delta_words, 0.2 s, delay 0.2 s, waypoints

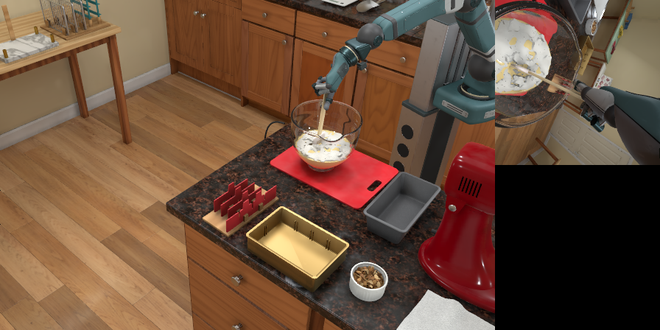R 190 732 1359, -82 52 26, -15 25 -96, 0, tips 65 95 80, 23 47 60, 5 45 53. Base. Camera 1915, 1 60 80, 100 -1 0

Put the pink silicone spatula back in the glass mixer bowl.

R right 30 up 50 near 20 tipnear 3 cw 1 tipright 4t500500500i500501497m500501499 B500500500
